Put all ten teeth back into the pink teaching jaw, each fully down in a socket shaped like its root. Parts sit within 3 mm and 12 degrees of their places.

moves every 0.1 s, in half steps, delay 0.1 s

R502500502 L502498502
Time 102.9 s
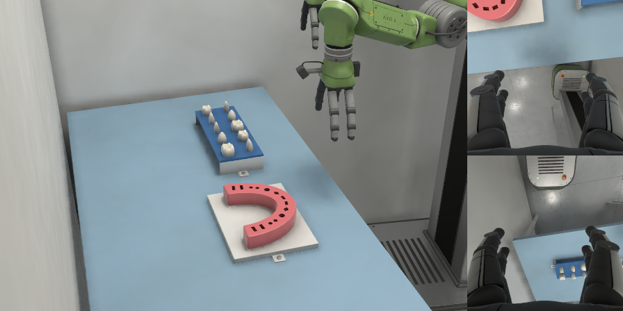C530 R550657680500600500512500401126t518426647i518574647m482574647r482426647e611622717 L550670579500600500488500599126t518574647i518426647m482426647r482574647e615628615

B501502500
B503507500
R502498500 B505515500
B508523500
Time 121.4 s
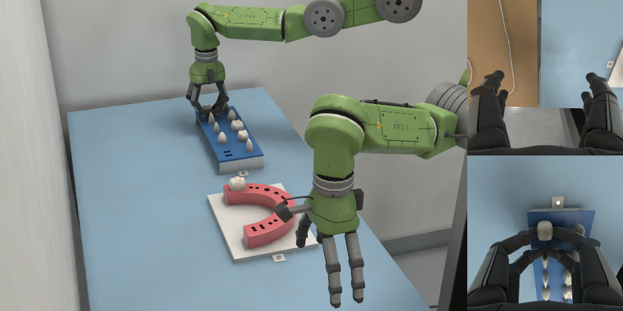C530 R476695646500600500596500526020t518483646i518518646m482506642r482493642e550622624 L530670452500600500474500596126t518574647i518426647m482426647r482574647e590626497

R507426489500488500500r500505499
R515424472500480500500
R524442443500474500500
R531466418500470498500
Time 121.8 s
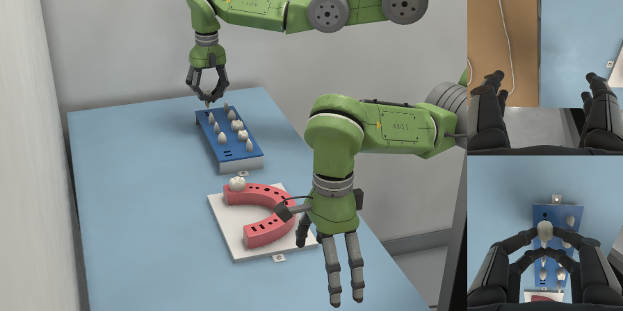C530 R477681642499600500593501536019t518483646i518518646m482506642r482494642e554619621 L530669452500600500474500596126t518574647i518426647m482426647r482574647e590626497

R536486404500468498500
R539496399500466498500
R539500397500466500500
R539500399498466500500
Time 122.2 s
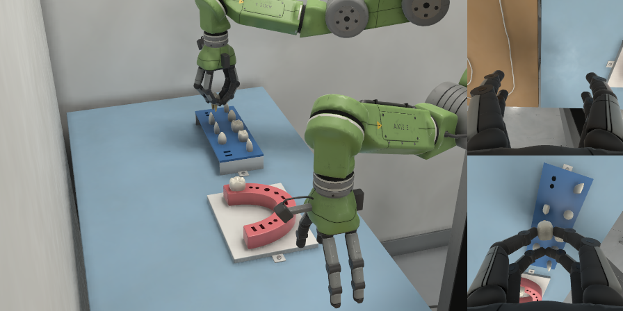C530 R485679622500600501582500557019t518483646i518518646m482506642r482494642e563621613 L530670452500600500474500596126t518574647i518426647m482426647r482574647e589626497

R539500399498468498500
R537500399500468498500
R537500399500466498500
R538500401498466500500
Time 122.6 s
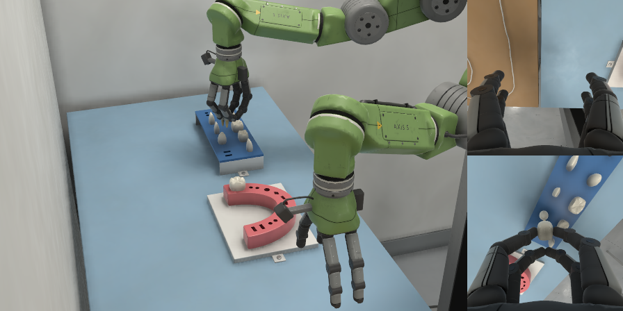C530 R493679600500600501566499575019t518483646i518518646m482506642r482494642e570622606 L530670452500600500474500596126t518574647i518426647m482426647r482574647e589626497

R538500401498468500500
R538498401498468500500
R538498401498466498500
R536500404498468498500
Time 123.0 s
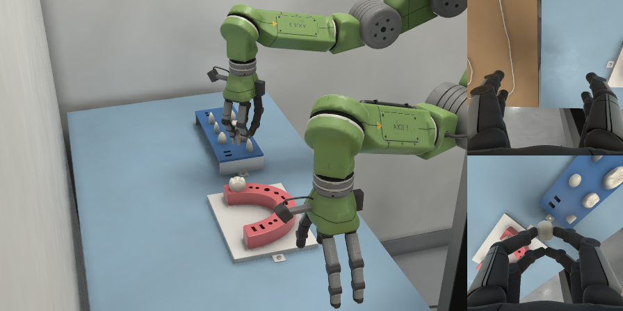C530 R500679578499600501545500589019t518483646i518518646m482506642r482494642e574622602 L530670451500600500474500596126t518574647i518426647m482426647r482574647e589626497

R534500404498468500500
R531508414498470500500
R525520435498474500500
R518530460498482500500
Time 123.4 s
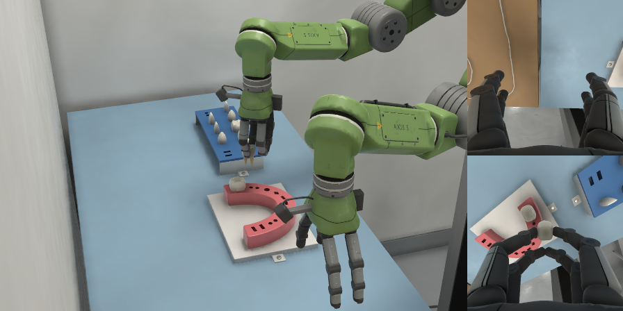C530 R507680559500600500524500597019t518483646i518518646m482506642r482494642e574623596 L530670451500600500474500596126t518574647i518426647m482426647r482574647e589626497

R508530483
R504524498498498500500
hold
hold
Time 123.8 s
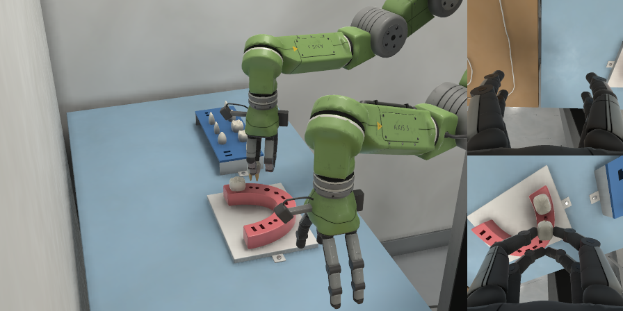C530 R508686555500600500518500598019t518483646i518518646m482506642r482494642e574625596 L530670451500600500474500596126t518574647i518426647m482426647r482574647e589626497

hold
hold
R500500502
R500506502502500500500
R500520502506498497500
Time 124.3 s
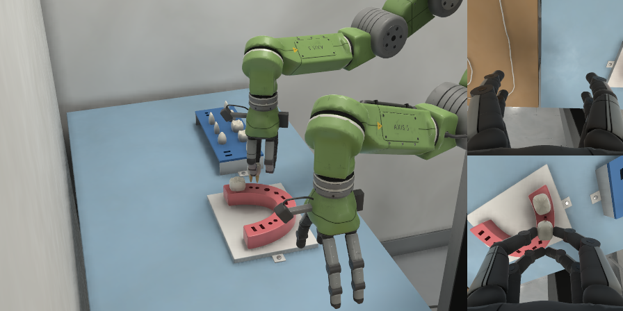C530 R508686555500600500518500598019t518483646i518518646m482506642r482494642e574625596 L530670451500600500474500596126t518574647i518426647m482426647r482574647e589626497

R502532502506498497500
R500534500
R502530502
R502522502500500502500
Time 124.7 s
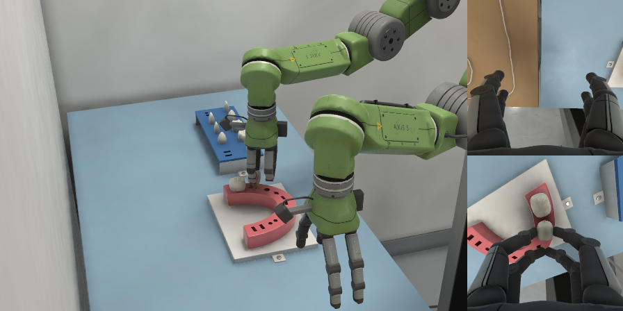C530 R508693555501600503517497598019t518483646i518518646m482506642r482494642e573627594 L530670451500600500474500596126t518574647i518426647m482426647r482574647e589626497

R502514502
R502506502
hold
hold
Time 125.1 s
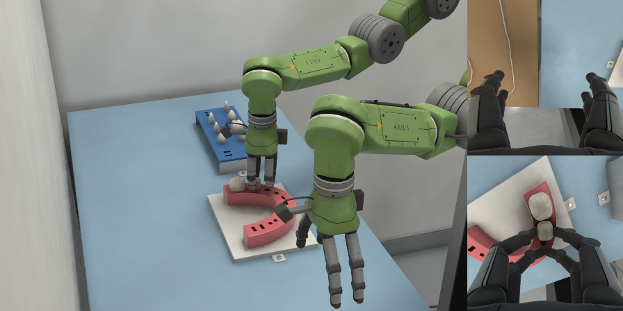C530 R508695555501600503517497598019t518483646i518518646m482506642r482494642e573628594 L530670451500600500474500596126t518574647i518426647m482426647r482574647e589626497

hold
hold
R500500504
hold
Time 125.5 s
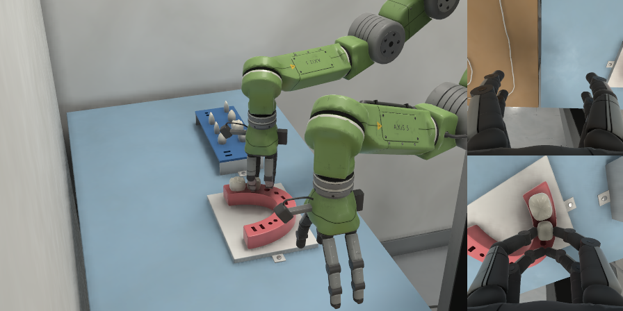C530 R508696555501600503517497598019t518483646i518518646m482506642r482494642e573628595 L530670451500600500474500596126t518574647i518426647m482426647r482574647e589626497

hold
R502496502t500510496i500485494m500495498r500504498
Rt500504499i500493498m500498499r500502499
Rt500499500i500501500m500501500r500499500
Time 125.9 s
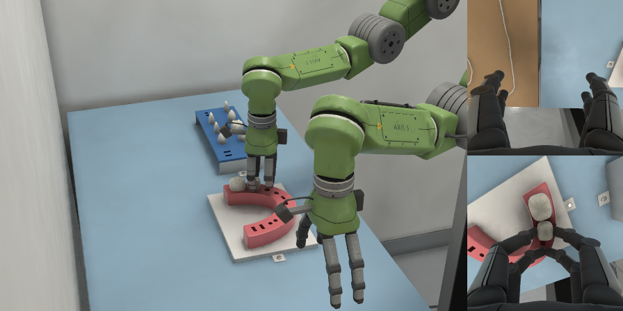C530 R508695555500600503517497598020t518482646i518518646m482506642r482493642e573628595 L530670451500600500474500596126t518574647i518426647m482426647r482574647e589626497

Rt500499500i500501500r500499500
Rt500499500i500502500m500502500r500498500
Rt500498500i500502500m500502500r500498500
R502496502t500499500i500501500m500501500r500499500
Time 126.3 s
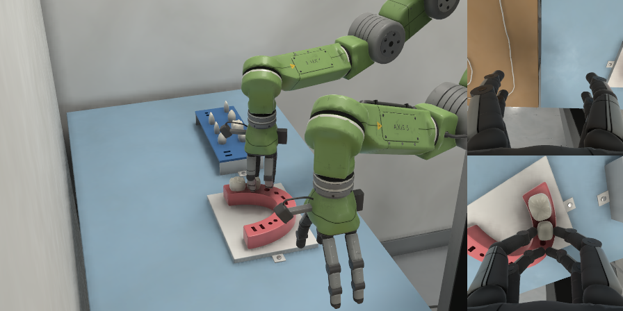C530 R508695555500600503517497598025t518480647i518521646m482508643r482491643e573628595 L530670451500600500474500596126t518574647i518426647m482426647r482574647e589626497

R502480502t500496500i500503500m500509502r500491502
R500462504500502500500t500497500i500502500m500511503r500489503
R498450520500512496500m500512503r500489503
R494448539497522492500m500508502r500492502
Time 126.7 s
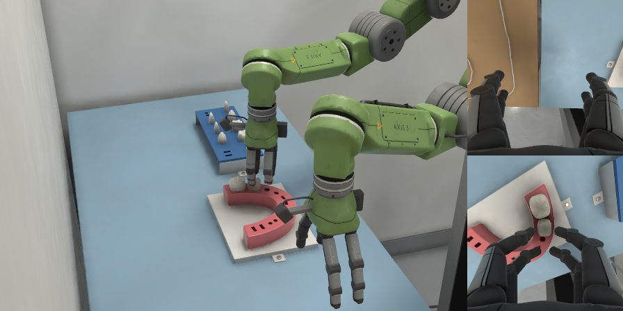C530 R508689557501600503521497598030t518477647i518523646m482518645r482482645e573626595 L530670451500600500474500596126t518574647i518426647m482426647r482574647e589626497

R489462564495530490500m500505501
R485482584495534488500
R482492594495536488500
R482496596495536488500
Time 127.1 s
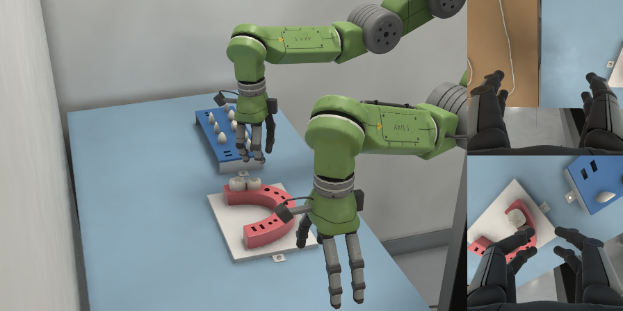C530 R505683572509600497543498590031t518477647i518523646m482523646r482478646e572623601 L530670451500600500474500596126t518574647i518426647m482426647r482574647e589626497

R484498596495534490500r500499500
R484498596495534490500
R484498596493536491500
R482498596493536491500
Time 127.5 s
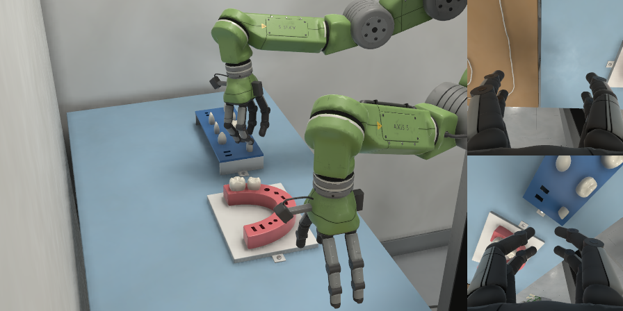C530 R501683592515598489565499576031t518477647i518523646m482523646r482477646e569623607 L530670451500600500474500596126t518574647i518426647m482426647r482574647e589626497

R482498598493534493500
R482496598491534493500
R482498598491536493500
R482498598491536495500
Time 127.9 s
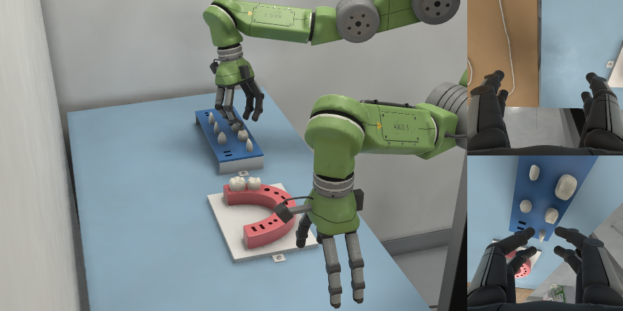C530 R497683613516596478582499557031t518477647i518523646m482523646r482477646e563622615 L530670452500600500474500596126t518574647i518426647m482426647r482574647e589626497

R482500598492534497500
R484502596490534497500
R487514582492532497500
R489530566492528497500e478496539 Le498502500
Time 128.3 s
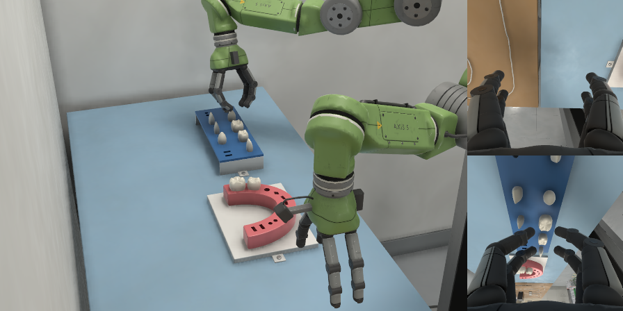C530 R493684632512594467594500534031t518477647i518523646m482523646r482477646e557621625 L530669452500600500474500596126t518574647i518426647m482426647r482574647e590626497

R494544537496518498500
R500548514500508500500
R502540500500502502500
R502528498
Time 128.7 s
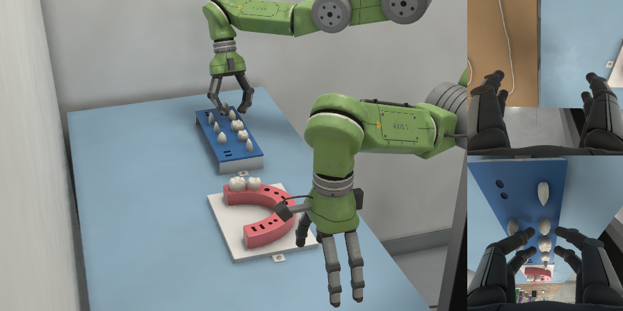C530 R492693637510592463596500526031t518477647i518523646m482523646r482477646e555623629 L530669452500600500474500596126t518574647i518426647m482426647r482574647e589627497

R502514500
hold
hold
hold
hold
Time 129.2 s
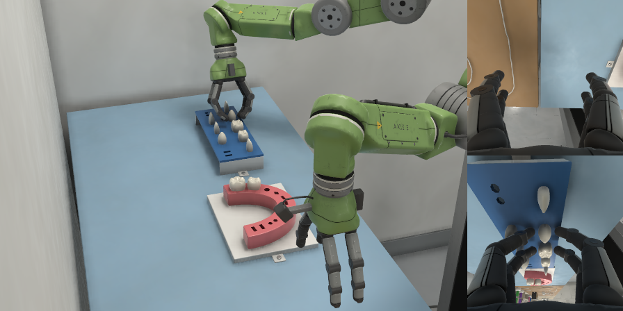C530 R492695637510593464596500526031t518477647i518523646m482523646r482477646e555624629 L530669452500600500474500596126t518574647i518426647m482426647r482574647e589627497

hold
R504498496
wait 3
Rt500505500i500495500m500496500r500504500
Rt500511500i500490500m500490500r500510500
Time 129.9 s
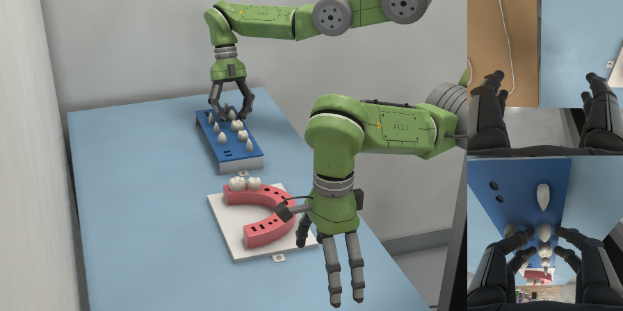C530 R492695637510593464596500526030t518477647i518523646m482523646r482477646e556624629 L530669452500600500474500596126t518574647i518426647m482426647r482574647e589627497

Rt500511500i500489500m500489500r500511500
Rt500503499i500496499m500497499r500503499
R502500500t500505497i500491496m500494497r500506497
Rt500509495i500485493m500490495r500510495
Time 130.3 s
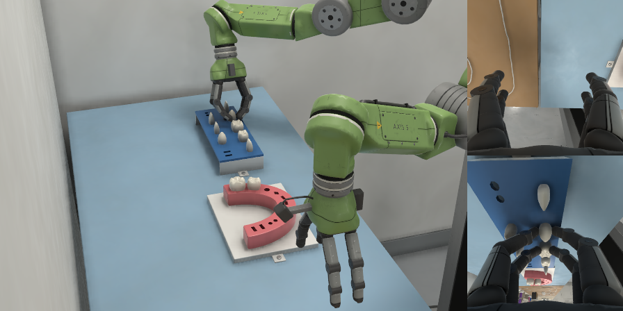C530 R492695637510593464596500526018t518483647i518518647m482514646r482486646e556624629 L530670452500600500474500596126t518574647i518426647m482426647r482574647e589627497

R502490500t500510496i500485494m500489496r500511496
R502468500t500512496i500484494m500492497r500509497
R504446496500498500500r500505498
R507424487500490500500t500511496
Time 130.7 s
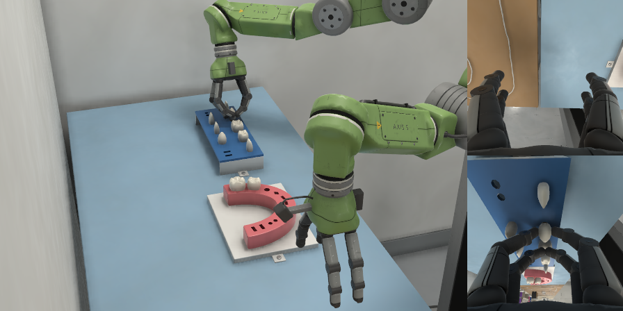C530 R492691637510593464596500526016t518484646i518516646m482506642r482494642e556622628 L530670452500600500474500596126t518574647i518426647m482426647r482574647e589627497

R510424467500482500500
R517444436500476500500
R525470411500474498500
R527486398500472498500
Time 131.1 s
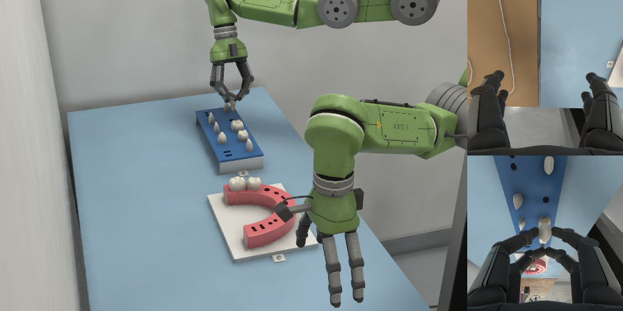C530 R495678627514593466592501539016t518484646i518517646m482506642r482494642e560618622 L530669452500600500474500596126t518574647i518426647m482426647r482574647e589627497

R529496392500472498500
R529500392498472500500
R529500392498472500500
R529498394498472500500
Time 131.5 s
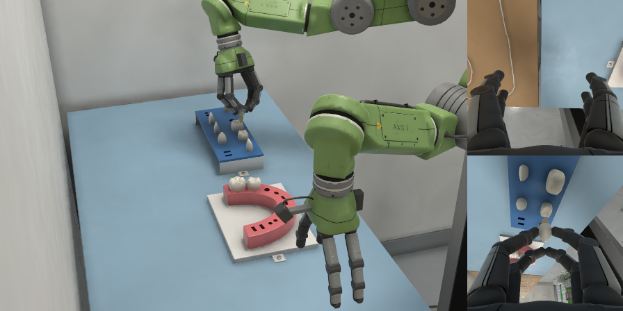C530 R501677605521593470582500557016t518484646i518517646m482506642r482494642e565619613 L530670452500600500474500596126t518574647i518426647m482426647r482574647e589627497

R529498394498472498500
R529498394498474498500
R529500394498474500500
R527500395498472500500
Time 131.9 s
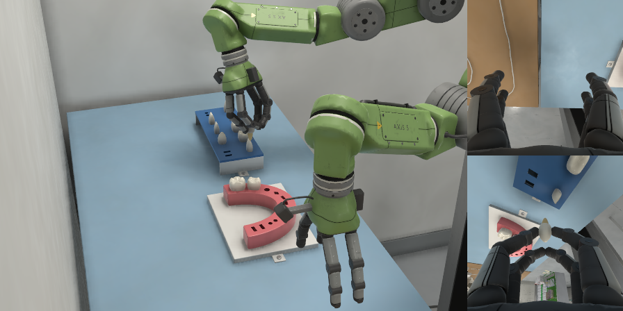C530 R506677582527593475569500573016t518484646i518517646m482506642r482494642e566620606 L530670452500600500474500596126t518574647i518426647m482426647r482574647e589627497

R527500395500472500500
R527500396500474500500
R524506409498476500500
R517520432498480500500
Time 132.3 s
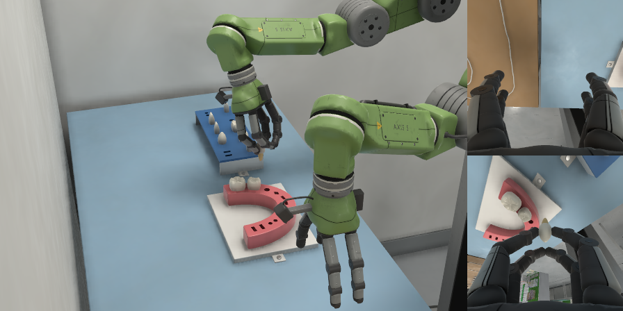C530 R512678560532593481553499585016t518484646i518516646m482506642r482494642e564620597 L530670451500600500474500596126t518574647i518426647m482426647r482574647e589627497

R512532459498486500500
R506532483
R502522500
R502510504498500500500
